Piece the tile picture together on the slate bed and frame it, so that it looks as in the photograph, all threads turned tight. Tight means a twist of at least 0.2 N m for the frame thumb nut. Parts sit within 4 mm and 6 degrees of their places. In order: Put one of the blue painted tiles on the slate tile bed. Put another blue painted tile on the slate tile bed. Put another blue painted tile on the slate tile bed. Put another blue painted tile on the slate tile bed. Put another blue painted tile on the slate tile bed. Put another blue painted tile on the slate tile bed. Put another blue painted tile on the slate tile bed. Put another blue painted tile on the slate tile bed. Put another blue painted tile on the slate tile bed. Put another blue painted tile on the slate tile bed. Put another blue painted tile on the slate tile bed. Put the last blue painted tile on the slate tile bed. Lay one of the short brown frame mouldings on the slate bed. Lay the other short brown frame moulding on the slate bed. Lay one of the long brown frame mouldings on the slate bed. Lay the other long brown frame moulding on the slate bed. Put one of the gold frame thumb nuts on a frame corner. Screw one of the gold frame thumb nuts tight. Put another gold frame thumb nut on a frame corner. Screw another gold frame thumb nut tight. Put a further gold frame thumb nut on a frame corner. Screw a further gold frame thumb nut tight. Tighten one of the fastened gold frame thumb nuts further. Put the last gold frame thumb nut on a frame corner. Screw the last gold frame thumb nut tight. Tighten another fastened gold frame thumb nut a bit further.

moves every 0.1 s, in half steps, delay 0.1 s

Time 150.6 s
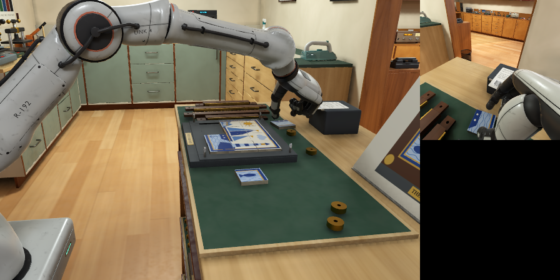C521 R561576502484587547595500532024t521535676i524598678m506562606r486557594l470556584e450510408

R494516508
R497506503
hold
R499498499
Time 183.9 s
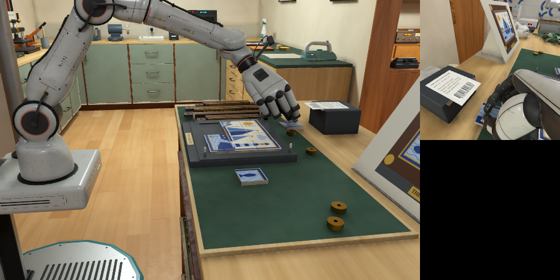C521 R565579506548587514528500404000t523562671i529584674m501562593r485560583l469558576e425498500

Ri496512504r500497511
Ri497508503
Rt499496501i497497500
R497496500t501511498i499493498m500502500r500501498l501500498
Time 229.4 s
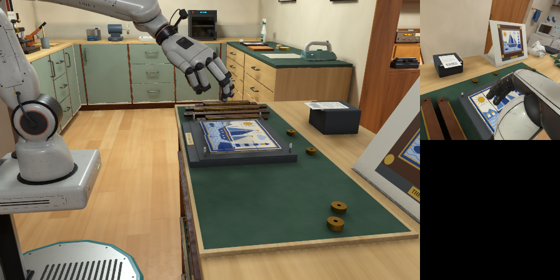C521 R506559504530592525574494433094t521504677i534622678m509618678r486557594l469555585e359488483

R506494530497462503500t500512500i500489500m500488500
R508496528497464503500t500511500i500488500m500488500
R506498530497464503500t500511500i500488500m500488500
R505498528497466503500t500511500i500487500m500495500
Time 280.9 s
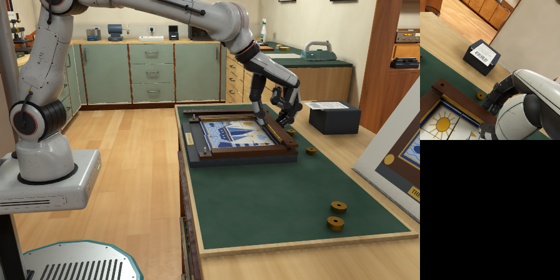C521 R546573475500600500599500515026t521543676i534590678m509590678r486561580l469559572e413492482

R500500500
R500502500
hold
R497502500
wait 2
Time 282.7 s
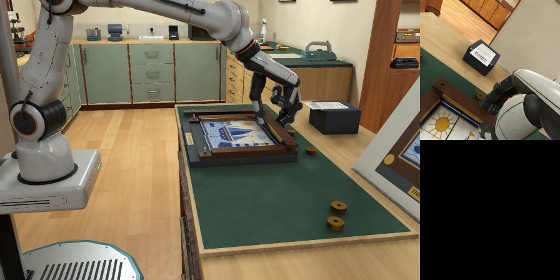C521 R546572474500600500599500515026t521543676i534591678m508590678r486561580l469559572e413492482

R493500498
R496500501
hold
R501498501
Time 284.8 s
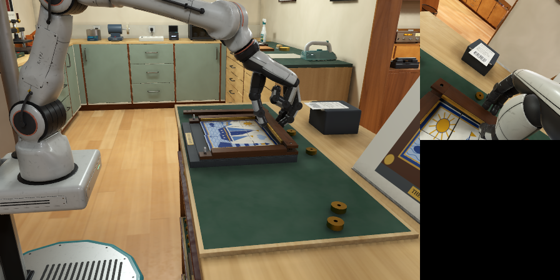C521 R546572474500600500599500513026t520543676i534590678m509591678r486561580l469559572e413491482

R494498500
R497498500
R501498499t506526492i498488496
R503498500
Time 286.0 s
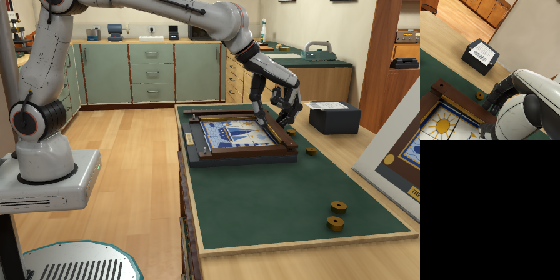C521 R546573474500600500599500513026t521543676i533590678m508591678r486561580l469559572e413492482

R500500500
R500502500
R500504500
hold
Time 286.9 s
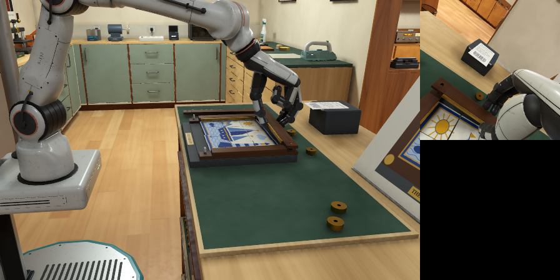C521 R546571474500600500599500513026t521543676i533590677m508591678r486561580l469559572e413492482

R496498498
R497504500500500500500
R499504499
hold
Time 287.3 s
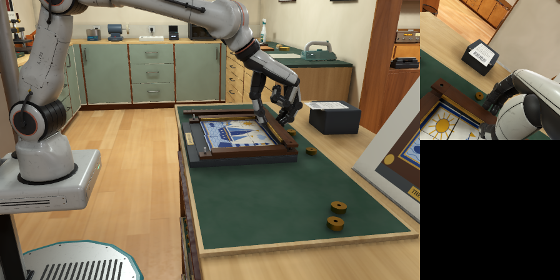C521 R546572474500600500599500513026t521543676i533590677m508591678r486561580l469559572e413492482

R497498497
R493500498
hold
R496500501
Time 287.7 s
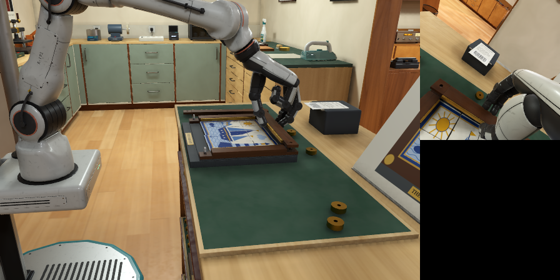C521 R545572474500600500599500513026t521543676i533590677m509591678r486561580l469559572e413492482

hold
R500500503
R504498502
R503500500
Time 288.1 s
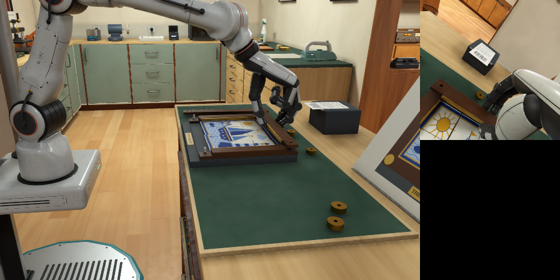C521 R546572475500600500599500513026t521543676i533590677m508591678r486561580l469559572e413491482

R500500497
R497498497
R494498497
R493498498
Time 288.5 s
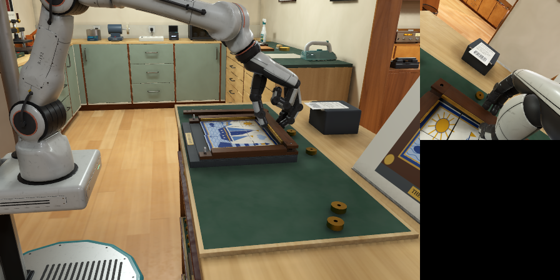C521 R546573474500600500599500513026t521543676i533590677m508591678r486561580l469559572e413492482

R497500500
R501500501
R503502500
R500504500
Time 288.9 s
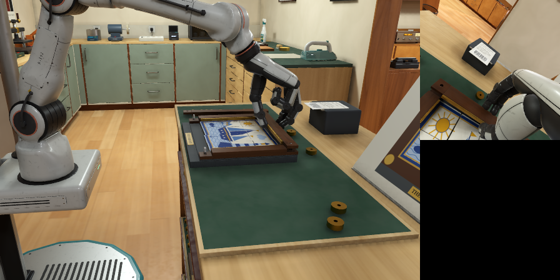C521 R546573474500600500599500513026t521543676i533590677m508590678r486561580l469559572e413492482

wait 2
R494496500
R493490498
R493490498
hold
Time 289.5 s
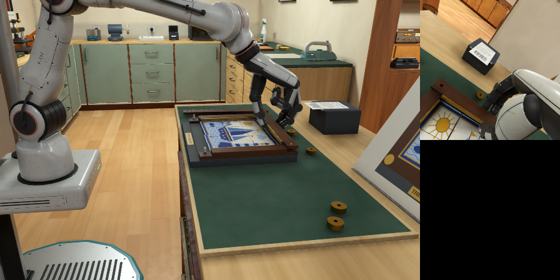C521 R546573474500600500599500513026t521543676i533590677m508591678r486561580l469559572e413492482

R494498500
R494498500
R497498500
R500498500
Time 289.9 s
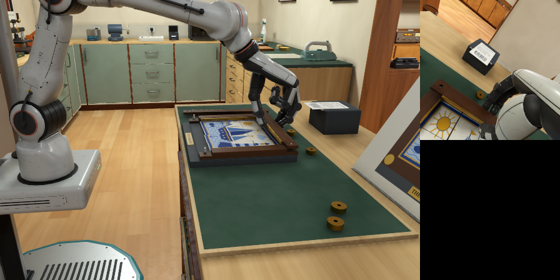C521 R545572474500600500599500513026t520543676i533590677m508591678r486561580l469559572e412491482

R503498500
R503498500
hold
R500498500
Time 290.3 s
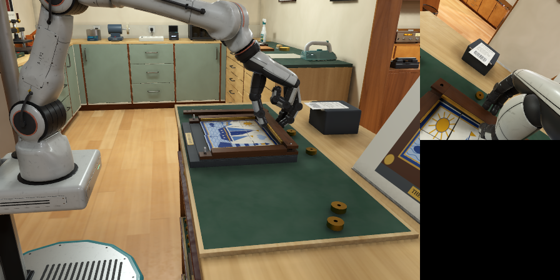C521 R546572474500600500599500513026t521543676i533590677m508591678r486561580l469559572e413492482

hold
R497500500
R494500500
hold
R497498500
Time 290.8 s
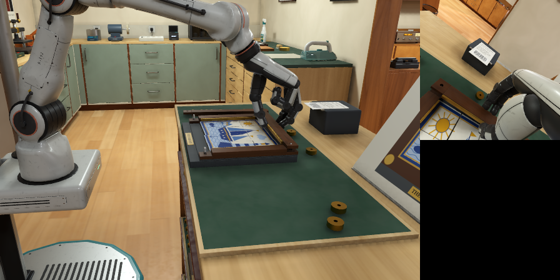C521 R546573474500600500599500513026t521543676i533590677m508591678r486561580l469559572e413492482

R500500500
R500502500
R500504500
hold
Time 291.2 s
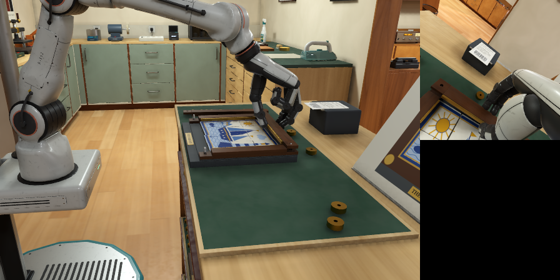C521 R546573474500600500599500513026t521543676i533590677m508590678r486561580l469559572e413492482

hold
hold
R499500501
hold
R499500501499500499500
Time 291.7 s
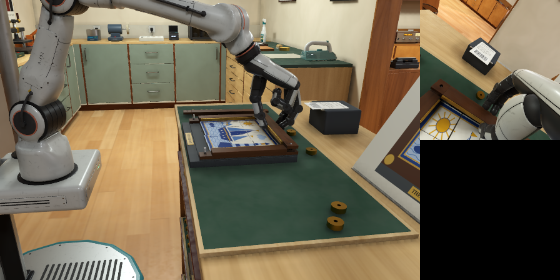C521 R546574475500600500599500513026t521543676i533590677m508590678r486561580l469559572e413492482

hold
hold
R499500499500502500500
R497500500
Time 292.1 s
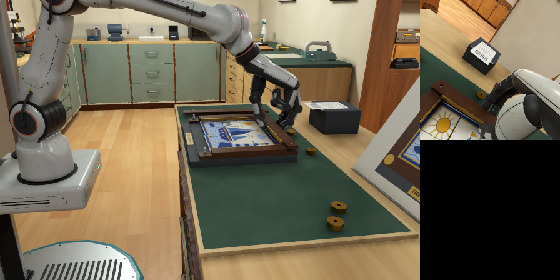C521 R546574475500600499599500514026t521543676i533590677m508590678r486561580l469559572e413492482

R497500500497500500500
R499498501
R499498501
R499500501
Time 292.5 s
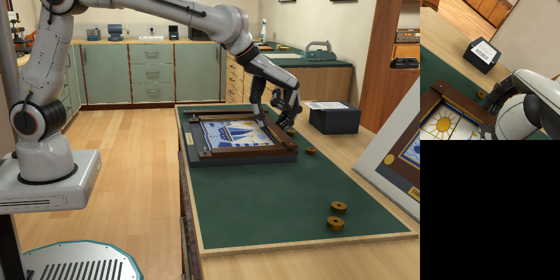C521 R546574475500600498599500514026t521543676i533590677m508590678r486561580l469559572e413492482

R499500499499502499500
R499500499
R499500499
R499500499500500500500
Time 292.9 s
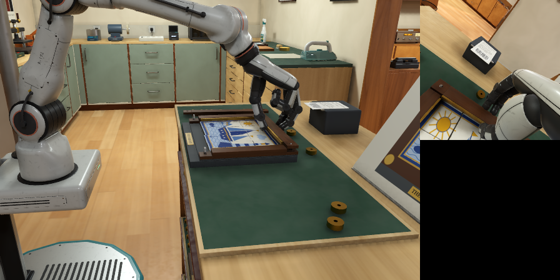C521 R546575474501600497599500513026t521543676i533590677m508590678r486561580l469559572e413492482

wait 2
R500498497
R502500496504502502500
R501500499
R500502503
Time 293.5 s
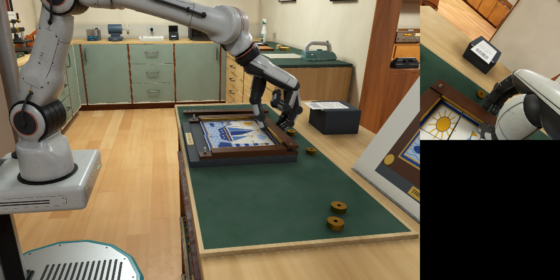C521 R546575474500600498599501513026t521543676i534590677m508590678r486561580l469559572e414492482

R499502501t506527491
R499504499501500499500
hold
R497504500t504520494i499491497m500489496
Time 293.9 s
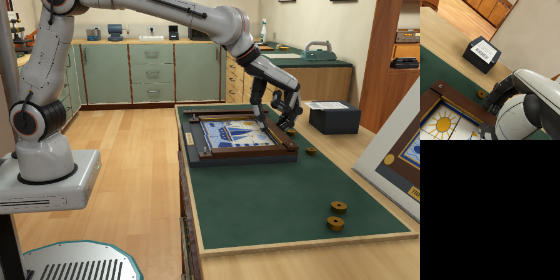C521 R546575474500600499599500514026t521543676i533590677m508590678r486561580l469559572e414492482

R497504500t501507499i500497499m500496499
Rt500499500i500501500m500501500
Rt500498500
Rt500498500i500502500m500502500
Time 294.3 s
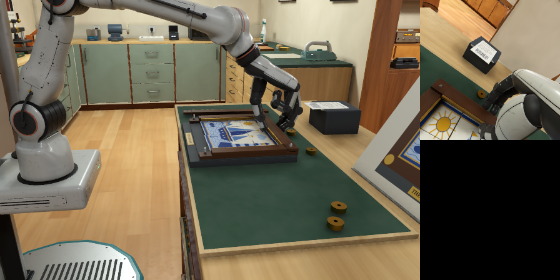C521 R546575474500600499599500513028t521542676i534591678m509591678r486561580l469559572e414492482

Rt500497500i500502500m500502500
Rt500496500i500504500m500504500
Rt500495500i500502500
Rt500495501m500501500
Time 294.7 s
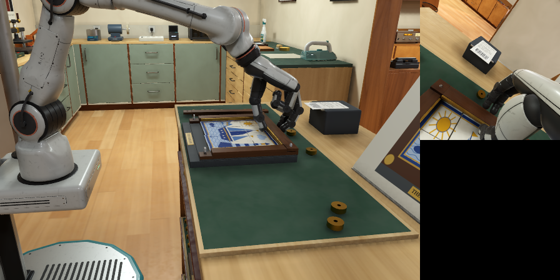C521 R546575474500600499599500513033t521540676i534594678m509594678r486561580l469559572e414492482

Rt500495501i500499500
Rt500494501
R496500498
R496496498
R497496500t500496501
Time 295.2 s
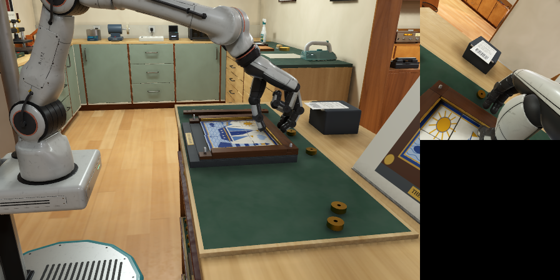C521 R546575474500600499599500513038t521535676i534594678m509595678r486561580l469559572e414492482

Rr501500500l499500500
Rt501501500m500501500r501500501l500500501
Rt501502500l500500501
Rt501503500r499500500
R499490499
R499480499
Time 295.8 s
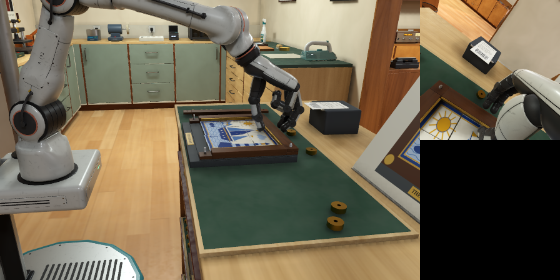C521 R546574474500600499599500513038t522536677i534594678m509596678r486561580l468559573e414492482

R497466500i500501500r500499502l501499502
R496460504500496500500r500495505l501497507
R487466521500484500500i500502501r500497509l501498504
R476480542500470500500r500499505l501498507
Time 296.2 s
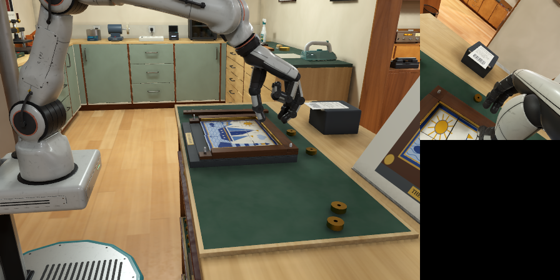C521 R545567476500600499598500518038t522537677i534596678m509596678r486557586l469557578e412491482

R468486559500458500500i500501500r500500503l501499506
R463488566500452500500r500500503
R460490571501448501500
R460492577501444501500r500500503
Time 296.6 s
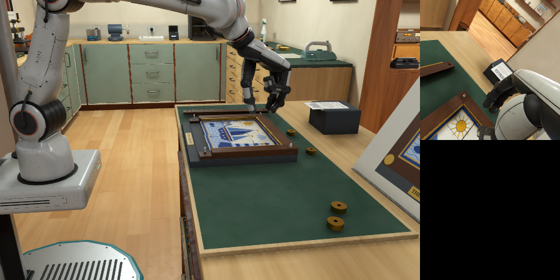C521 R539565488501600498589500546038t522537677i534596678m509596678r486557590l470556584e410490483

R459494581501442501500r500500503
R454498585503440503500
R454500585503438503500
R454502588503436503500
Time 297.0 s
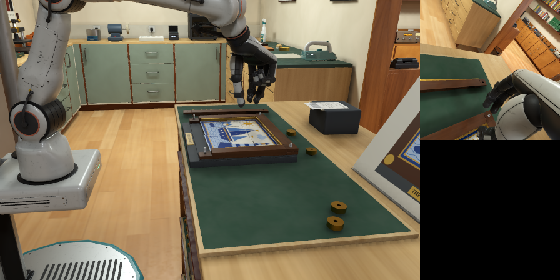C521 R529564508502600498556500583039t522537677i534597678m509596678r486557593l470556584e411491485

R453506589503436503500
R453512587501438504500
R457518580501442504500
R465522570501450504500
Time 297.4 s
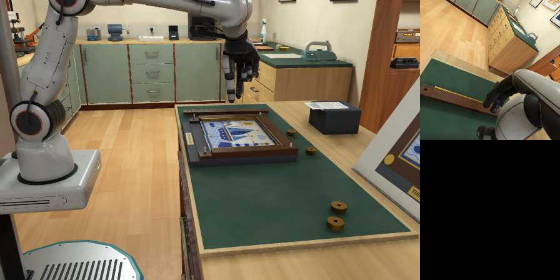C521 R520566527502600499512501599039t522537677i534597678m509596678r486557593l470556584e417493489

R472520552501462504500
R479514536503474503500
R488508517503488503500
R494504506
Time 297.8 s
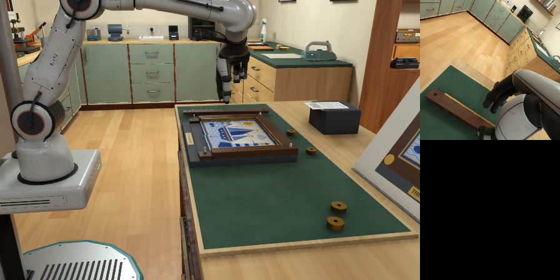C521 R516570535501600500492500600039t522537677i534597678m509596678r486557593l470556584e421495492

R497500500501500501500
R499498499
R499500499
R497516497
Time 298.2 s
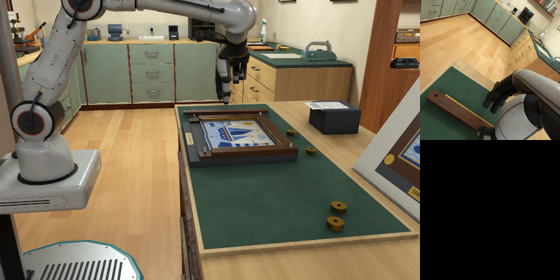C521 R516570535500600500492500600039t522537677i534597678m509596678r486557593l470556584e422496492

R496534498
R496544498
R497540500
R499528499
